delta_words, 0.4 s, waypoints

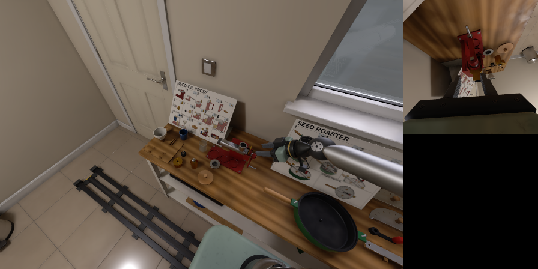R 272 558 395, -55 69 47, -67 -2 -74, 46. Base. Head 29 49. Camera 1588, 0 75 66, 100 0 0

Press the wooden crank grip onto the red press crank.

R left 31 up 33 away 30 tipnear 11 cw 20 tipright 9 B500500500
